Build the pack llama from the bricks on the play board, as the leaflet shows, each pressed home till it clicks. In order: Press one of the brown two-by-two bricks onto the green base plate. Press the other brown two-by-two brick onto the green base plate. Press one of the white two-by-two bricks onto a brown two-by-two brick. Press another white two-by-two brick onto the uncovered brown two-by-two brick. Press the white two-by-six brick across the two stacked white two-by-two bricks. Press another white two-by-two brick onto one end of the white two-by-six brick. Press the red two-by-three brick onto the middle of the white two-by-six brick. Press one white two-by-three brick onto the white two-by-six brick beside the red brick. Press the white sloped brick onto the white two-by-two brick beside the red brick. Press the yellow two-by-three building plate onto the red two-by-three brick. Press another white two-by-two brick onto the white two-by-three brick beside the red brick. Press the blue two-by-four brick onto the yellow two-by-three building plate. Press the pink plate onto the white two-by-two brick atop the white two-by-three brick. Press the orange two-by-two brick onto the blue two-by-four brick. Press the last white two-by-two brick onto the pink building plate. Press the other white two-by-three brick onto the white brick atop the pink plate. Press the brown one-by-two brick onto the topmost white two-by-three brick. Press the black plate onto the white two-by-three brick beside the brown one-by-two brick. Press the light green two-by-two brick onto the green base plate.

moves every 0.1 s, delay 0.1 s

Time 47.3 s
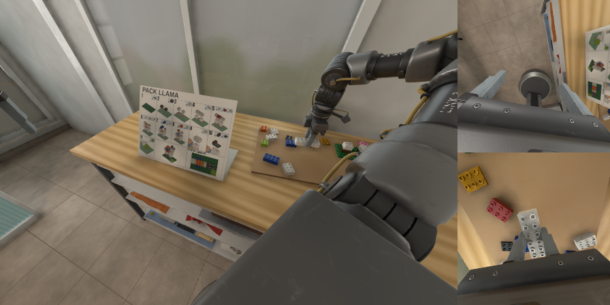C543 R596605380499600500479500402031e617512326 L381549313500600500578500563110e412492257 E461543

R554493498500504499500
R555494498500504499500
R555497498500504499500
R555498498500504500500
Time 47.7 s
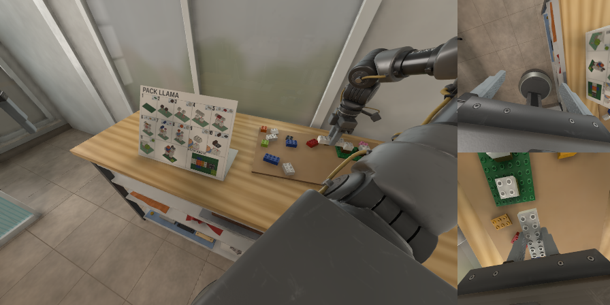C543 R617603379500600500474500404031e620510320 L381549313500600500578500563110e412492257 E461543

R552499498500503500500
R548501498500503499500
R534503499500503499500
R519503499
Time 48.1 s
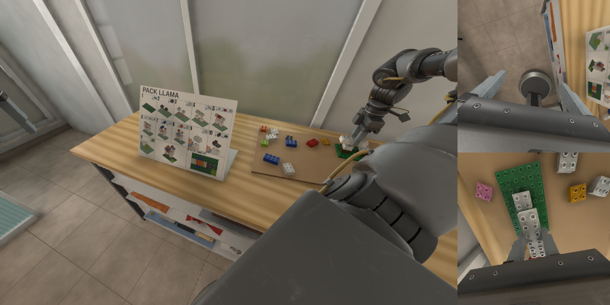C543 R639603378499600500469500405031e621512320 L381549313500600500578500563110e411492257 E461543

R508502499
hold
hold
hold
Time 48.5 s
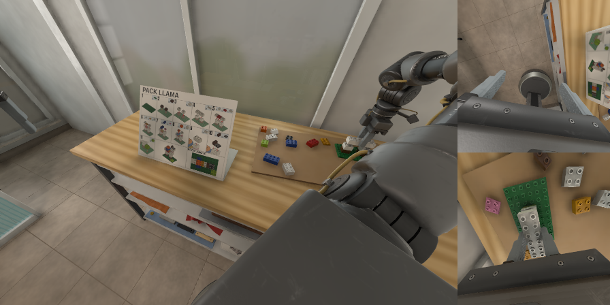C543 R642604378500600500468500405031e622513321 L381549313500600500578500563110e412492257 E461543

R500502500
R500504500
R500505500
R500505500
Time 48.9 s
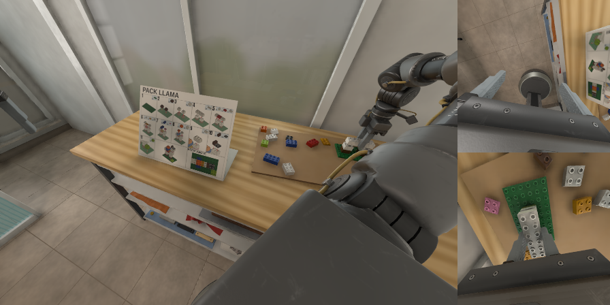C543 R642606378500600500468500405031e622514321 L381549313500600500578500563110e412492257 E461543

R500504500
R500505500
R500507500
R500510500
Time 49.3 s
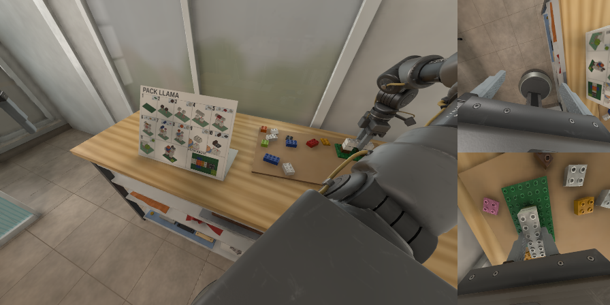C543 R643607378500600501468501405031e623515322 L381550313500600500578500563110e412492257 E461543

R500512500
R499514500
hold
hold
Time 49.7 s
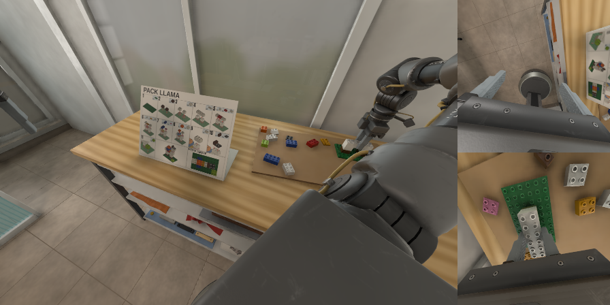C542 R643608379501600501468501405031e623515322 L381550313500600501578500563110e412492258 E461543

hold
R500506500
R499502500499500501513
R499501500
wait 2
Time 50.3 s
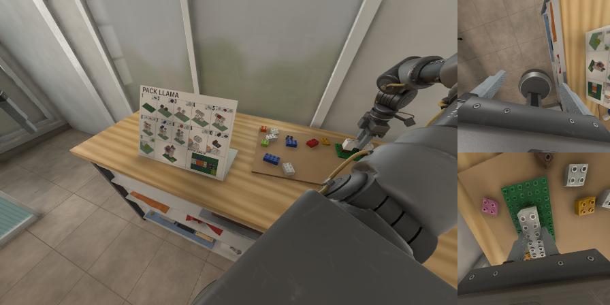C543 R642608378500600500468500405044e622515321 L381549313500600500578500563110e412492257 E461543

R500498499
R500493499
R500487499
R502480496500501500500
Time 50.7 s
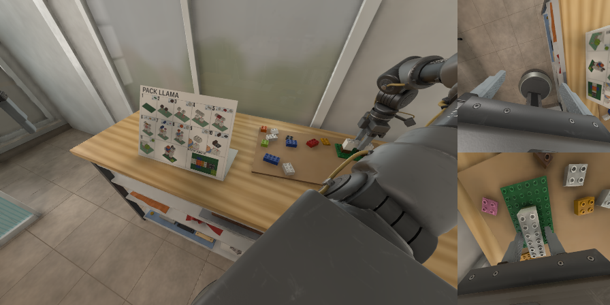C543 R642605378500600500468500405044e622513321 L381549313500600500578500563110e412492257 E461543

R504477491500502500500
R509482479500504500500
R514491467500507500503
R518499460500508500500
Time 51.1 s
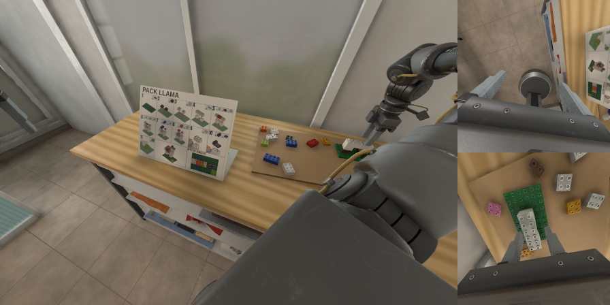C543 R645598371500600500463500407044e624508312 L381550313500600500578500563110e412492257 E461543

R519506458500509500500
R517515460500509500500
R514521465499507500500
R511520475499505500500
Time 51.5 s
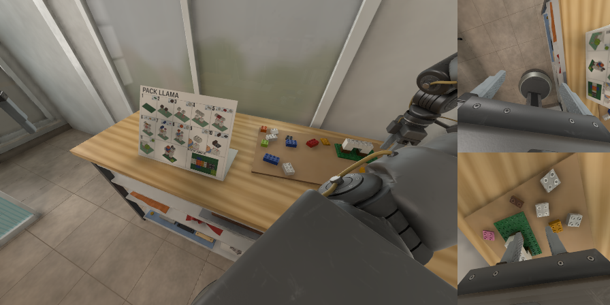C543 R653604352500600500451500413047e629509298 L381549313500600500578500563110e412492257 E461543

R507514484500504500500
R503507492
R501502497
hold
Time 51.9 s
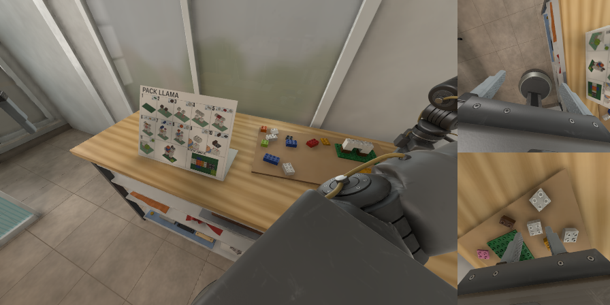C543 R655608348500600500448500415047e631511295 L381549313500600500578500563110e412492257 E461543

hold
R499508500
R499516499
R500522500
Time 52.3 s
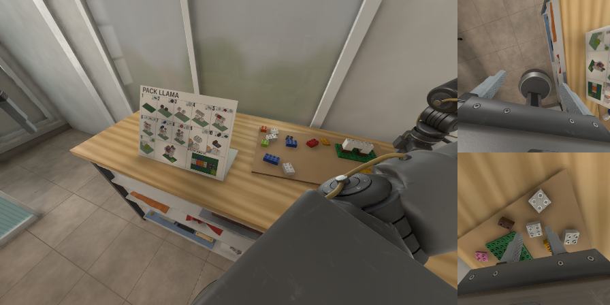C543 R655611348500600500448500415047e632513295 L381549313500600500578500563110e412492257 E461543

R500523500
R500516500
R500508499500499499500
hold
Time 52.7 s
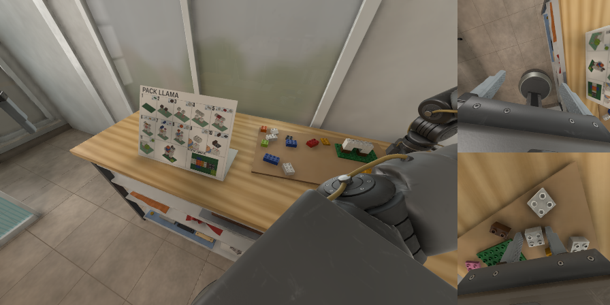C543 R655618347500600500448500414047e634517296 L381549313500600500578500563110e411492257 E461543

R499500500500500500500
hold
R500500500500500500460
R500500500500500500460
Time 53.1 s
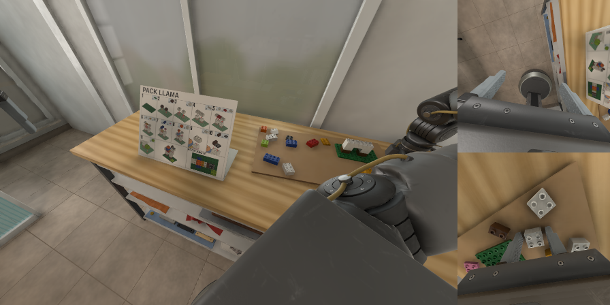C543 R655619348500600500448500414047e634517296 L381549313500600500578500563110e412492257 E461543

R500499500500500500460
R500499500500500500463
R500500499
hold
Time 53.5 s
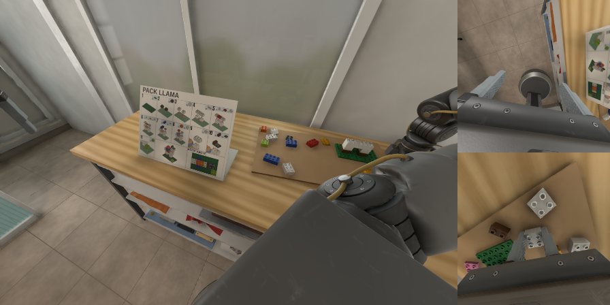C543 R655618348500600500448500414031e634517296 L381549313500600500578500563110e412492257 E461543

R500497500
R499491500
R498483501
R497474504500499500500
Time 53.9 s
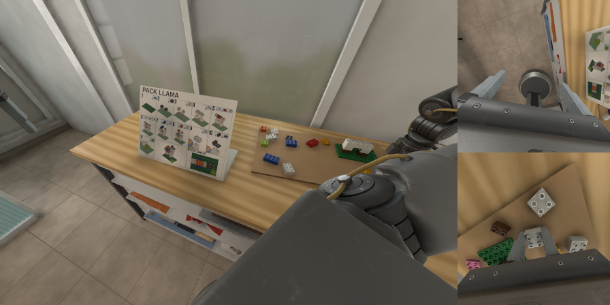C543 R655615348500600500448500414031e633515296 L381549313500600500578500563110e411492257 E461543

R492470512500498500500
R486469521500496500500
R481473528500495500500
R477479532500494500500
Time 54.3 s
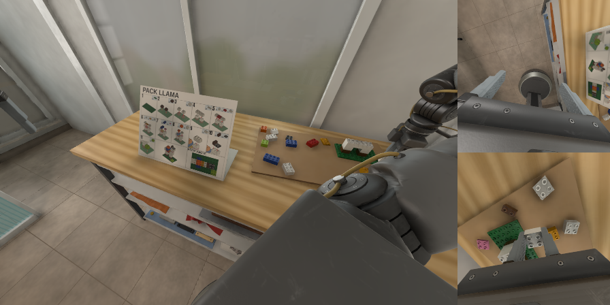C543 R649602356500600500453500412031e628508301 L381549313500600500578500563110e412492257 E461543

R475487535500493501500
R474494539500493501500
R475499538500493500500
R475501537500493500500
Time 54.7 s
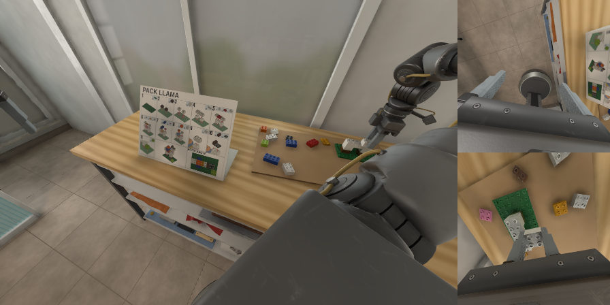C543 R638598372500600500462500407031e623508314 L381549313500600500578500563110e412492257 E461543

R479502529501495500500
R487503518501497500500
R494502509
hold
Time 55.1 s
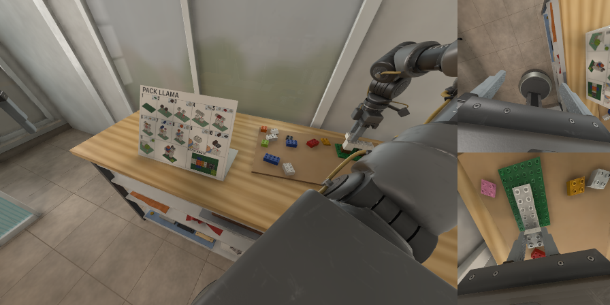C543 R632599381500600500467500405031e619510322 L381550313500600500578500563110e412492257 E461543

R500500500
hold
hold
R500502499500499500500
R500503499
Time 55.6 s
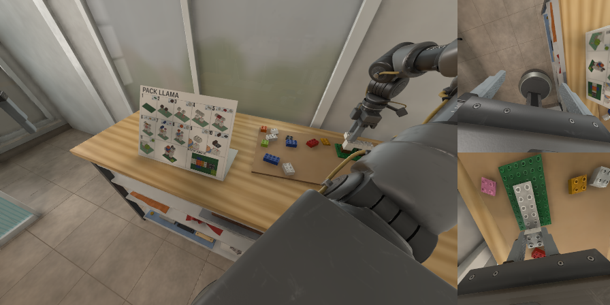C543 R632600381500600500468500405031e620511322 L381549313500600500578500563110e412492257 E461543

R500504500
R501504500
R500505500
R500505500
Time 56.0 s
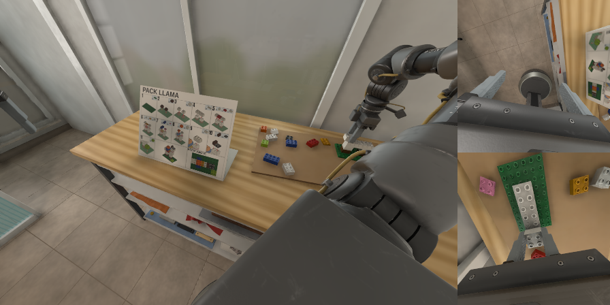C543 R632602381500600500468500405031e620512322 L381549313500600500578500563110e412492257 E461543

R500505500
R500507500
hold
hold
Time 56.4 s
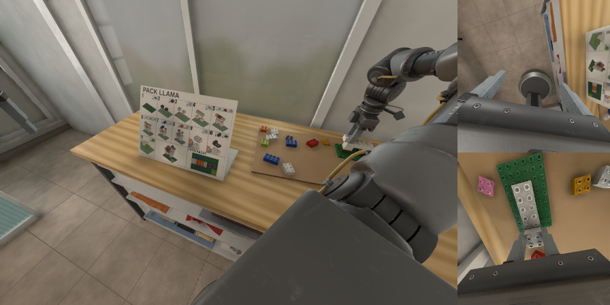C543 R632603382500600501468501405031e621512322 L381550313500600500578500563110e412492257 E461543

R500502500
R500501500500500500513
R500500500
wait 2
R499498499
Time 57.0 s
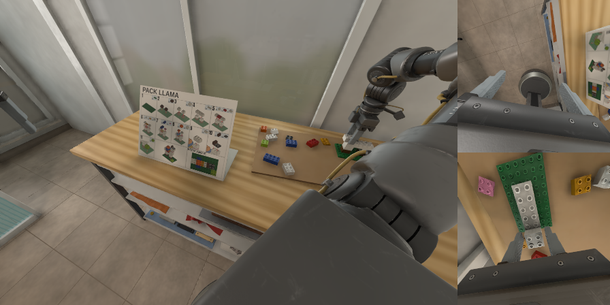C543 R632603381500600500468501405044e620512322 L381549313500600500578500563110e412492257 E461543

R499493500
R499486500500499500500
R497480501500498500500
R494477502500495500500
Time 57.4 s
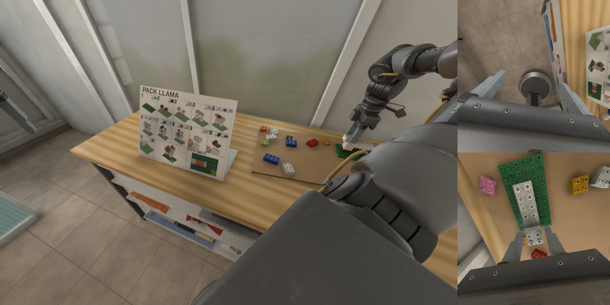C543 R632599381500600501469501405044e619509321 L381549313500600500578500563110e412492257 E461543

R487482505500490500500
R481492508499485500500
R477501510499482500500
R476506510500481500500
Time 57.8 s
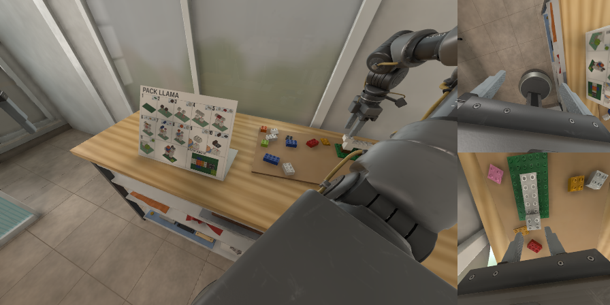C543 R626593384500600500486500401044e614505324 L381549313500600500578500563110e412492257 E461543

R476511510500481500500
R476515510500481501503
R476517510500481501500
R476518510501481500500
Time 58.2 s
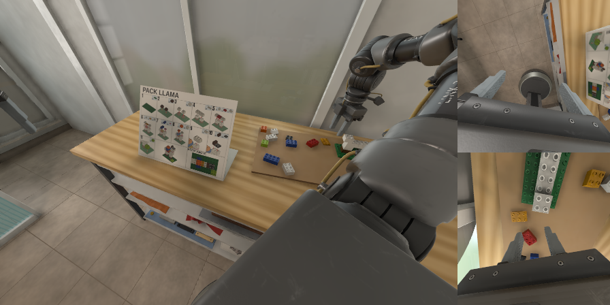C543 R614599389500600500519500402046e611507330 L381549313500600500578500563110e412492257 E461543

R476519510501482500500
R477517509500483500500
R482513507500486500500
R488509505500491500500
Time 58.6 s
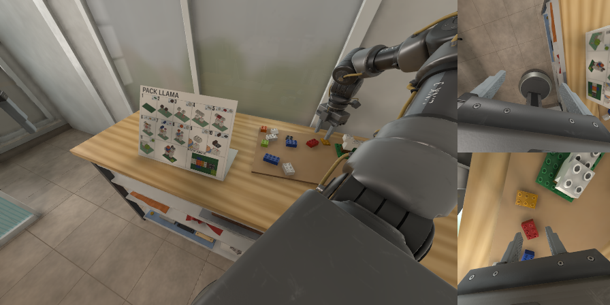C543 R605606393500600500541500409047e608510335 L381549313500600500578500563110e412492257 E461543

R495504502500495501500
hold
R500500500501500500500
hold
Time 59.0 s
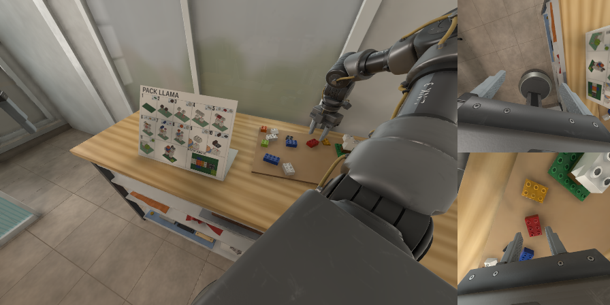C543 R603608394500600500547500412047e608510336 L381549313500600500578500563110e412492257 E461543

hold
R500507500
R500515499
R500522499
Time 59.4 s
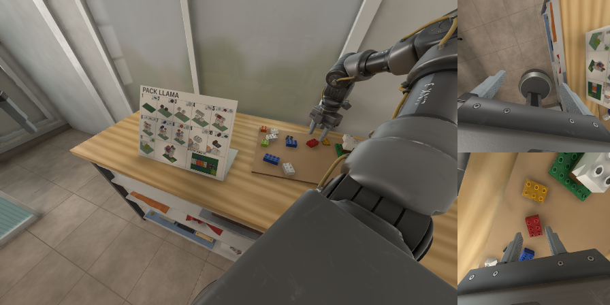C543 R603610394500600500546500411047e609512337 L381550313500600500578500563110e412492257 E461543

R500523500
R500517500
R500508500
R500502499
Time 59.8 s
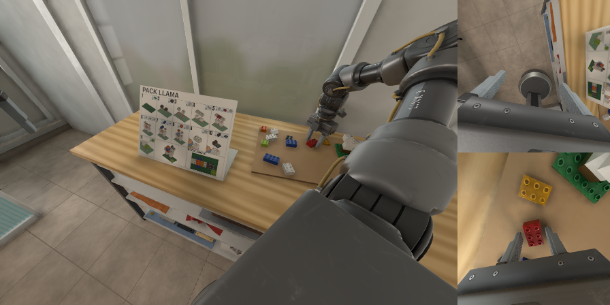C543 R603618394500600500546500411047e610517338 L381549313500600500578500563110e412492257 E461543

hold
hold
R500500501500500500460
R500500501500500500460
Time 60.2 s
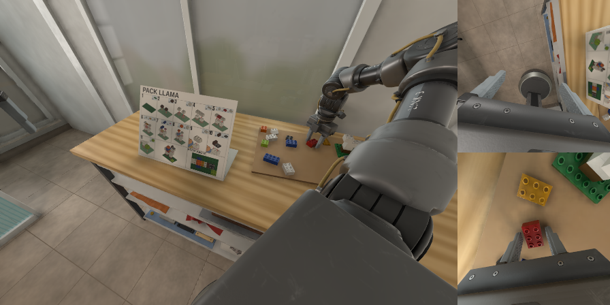C543 R603618394500600500546500411047e610517339 L381549313500600500578500563110e412492257 E461543

R500500500500500500460
R500499499500500500469
R500498499e497496500
R500493500
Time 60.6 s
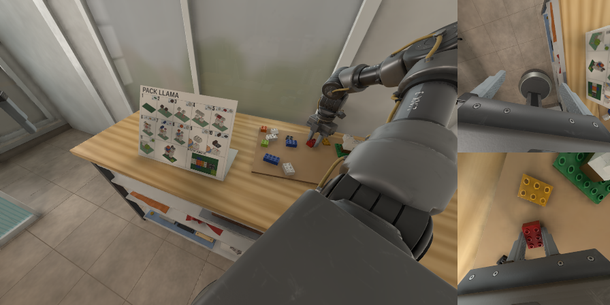C543 R603618394500600500546500411031e609517339 L381549313500600500578500563110e412492257 E461543

R500486500
R503476498500503500500
R509467496500506500500
R517461492499510500500
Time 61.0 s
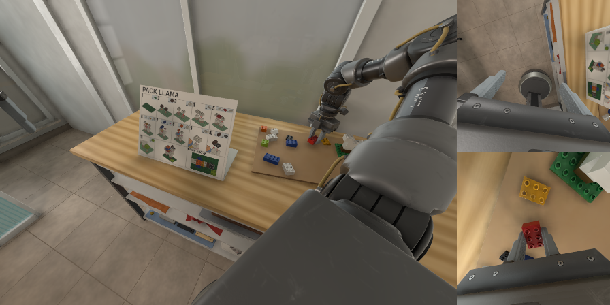C543 R604610393500600500544500410031e609510335 L381549313500600500578500563110e412492257 E461543

R524459490499514500500
R528464488500517500500
R529470488500518500500
R530481488500518500500
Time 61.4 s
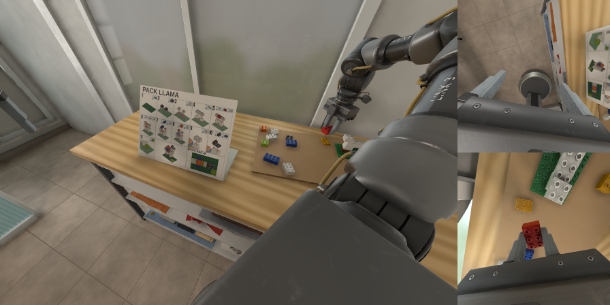C543 R615594389500600501523501403031e610503327 L381549313500600500578500563110e412492257 E461543

R529491488499518500500
R529498488499518499500
R530500488500518499500
R530500488500518500500
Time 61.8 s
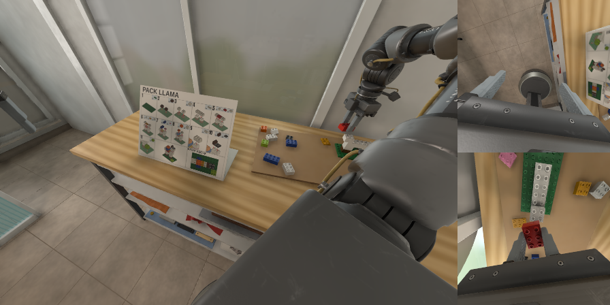C543 R627591384500600500496500400031e614504322 L381549313500600500578500563110e412492257 E461543

R529500488500517500500
R524503490500515499500
R519508492500512499500
R511514495500507500500
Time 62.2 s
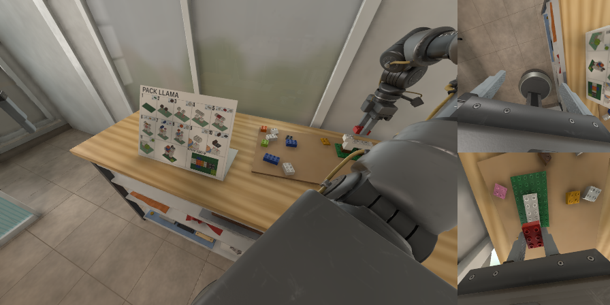C543 R639591379500600500472500404031e618507320 L381549313500600500578500563110e412492257 E461543

R504518498
R501516500
R500511500
R499505500
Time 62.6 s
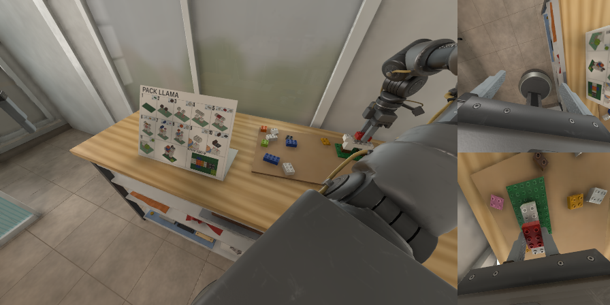C543 R641598378500600500468500405031e621511320 L381549313500600500578500563110e412492257 E461543

R500501500
hold
hold
R498502500
R497503500
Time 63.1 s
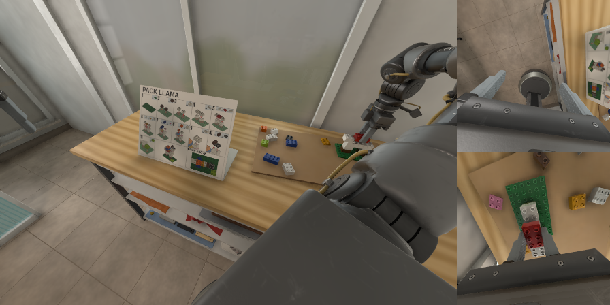C543 R641599378500600500468500405031e621511320 L381549313500600500578500563110e412492257 E461543

R498504500
R499504500
R499504500
R500504500
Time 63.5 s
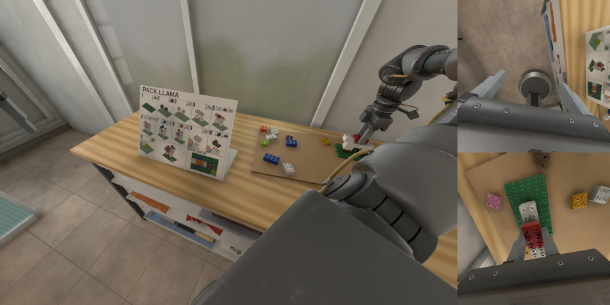C543 R640601379500600500468500405031e621512320 L381549313500600500578500563110e412492257 E461543

R500505500
R500507500
R500510500
R500511500
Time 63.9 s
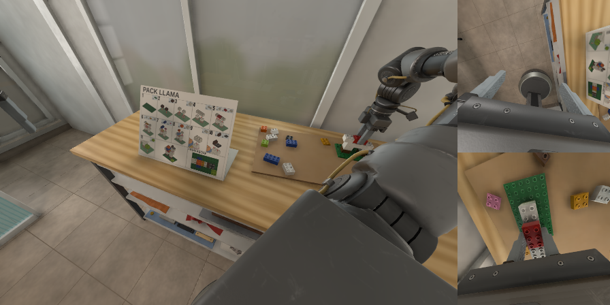C543 R641602379500600501468501405031e622513321 L381549313500600500578500563110e412492258 E461543

R500511500
hold
hold
R500505500
R500501500499500500514
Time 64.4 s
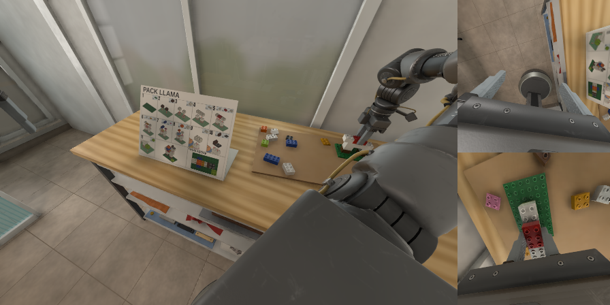C543 R641602379500600501468501405031e622513321 L381549313500600500578500563110e412492257 E461543

R500500500
hold
hold
R499498499
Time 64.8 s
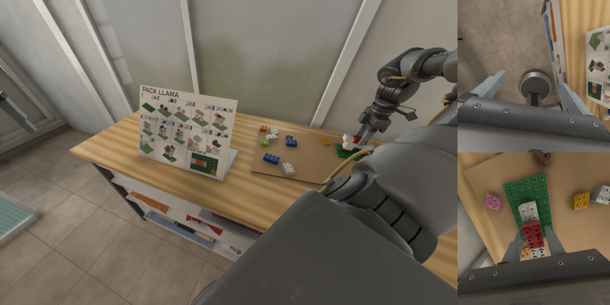C543 R640602379500600500468500405045e622513320 L381549313500600500578500563110e412492257 E461543

R499493499
R498488501
R489485503500498500500
R477484506500496500500
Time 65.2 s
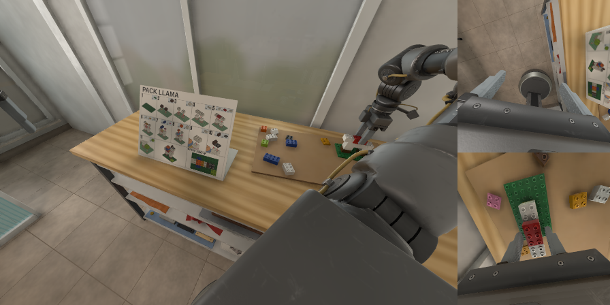C543 R639599379500600500468500405045e620510320 L381549313500600500578500563110e412492257 E461543

R464489510500494500500
R454496513500492500500
R450500515500492500500
R448502515500492501500
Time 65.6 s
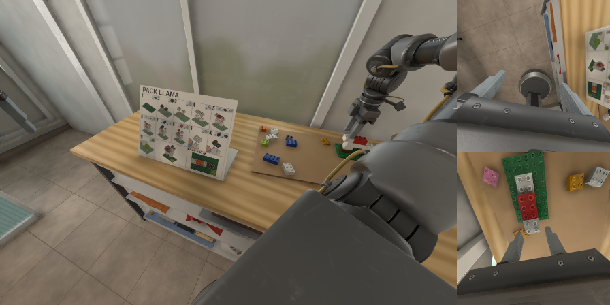C543 R620595385501600500479500402045e616508324 L381549313500600500578500563110e412492257 E461543

R449504515500491501500
R450506514500491501500e484500520
R450508514500491500500
R450510515500492500500
